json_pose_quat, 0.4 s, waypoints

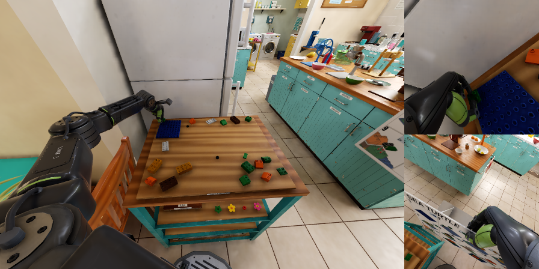R 478 -500 1289, 7 41 -91, 54 -78 -32, 0, tips 16 40 124, 22 53 125, 4 53 125, -12 52 121, -27 50 109. L 619 527 883, 1 0 -100, -90 -43 -1, 8, tips 18 -30 107, 18 -61 108, 6 -44 66, -10 -42 59, -21 -41 53. Base. Head 24 41. Camera 100 33 1360, 69 30 -66, 40 -92 0
{"right": {"position": [0.478, -0.500, 1.289], "rotation": [0.193, -0.940, -0.266, -0.090], "gripper": 0.000, "thumb": [0.016, 0.040, 0.124], "index": [0.022, 0.053, 0.125], "middle": [0.004, 0.053, 0.125], "ring": [-0.012, 0.052, 0.121], "little": [-0.027, 0.050, 0.109]}, "left": {"position": [0.619, 0.527, 0.883], "rotation": [0.004, -0.847, 0.532, -0.006], "gripper": 0.008, "thumb": [0.018, -0.030, 0.107], "index": [0.018, -0.061, 0.108], "middle": [0.006, -0.044, 0.066], "ring": [-0.010, -0.042, 0.059], "little": [-0.021, -0.041, 0.053]}, "base": [0.000, 0.000, 0.000], "head": [0.410, 0.721]}

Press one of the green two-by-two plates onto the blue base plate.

{"right": {"rotation": [0.194, -0.940, -0.266, -0.090], "thumb": [0.019, 0.059, 0.116], "index": [0.020, 0.039, 0.119], "middle": [0.004, 0.049, 0.123], "ring": [-0.011, 0.049, 0.120]}, "left": {"position": [0.618, 0.526, 0.882], "gripper": 0.005, "thumb": [0.018, -0.031, 0.106], "index": [0.019, -0.058, 0.107], "middle": [0.006, -0.044, 0.068], "ring": [-0.010, -0.042, 0.060], "little": [-0.021, -0.040, 0.054]}}
